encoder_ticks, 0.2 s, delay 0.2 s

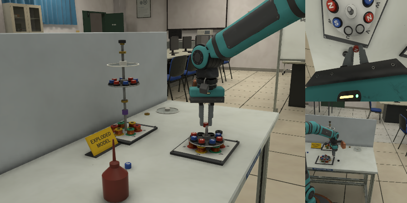R joints 22 -8 125 0 62 38, 500 -178 60, 0 0 -100, 87 50 0, 17. Camera 152 695 358, 53 -82 -23, -84 -54 -2
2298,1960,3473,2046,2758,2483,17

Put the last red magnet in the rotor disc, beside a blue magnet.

2286,1932,3486,2052,2774,2270,10
